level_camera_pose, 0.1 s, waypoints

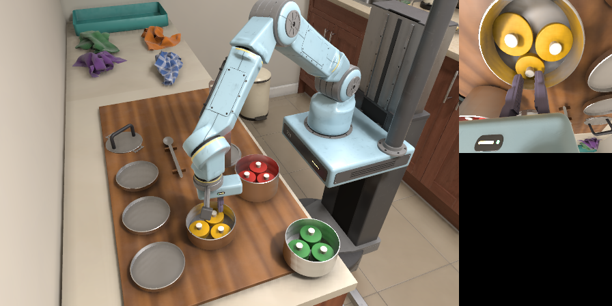R -51 641 583, 0 100 0, -98 0 -21, 20. Base. Camera 1544, 0 62 78, 100 0 0
R487660396500600500402500479020 B500500500

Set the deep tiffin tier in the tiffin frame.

R495648403500600500402500478015 B500499500
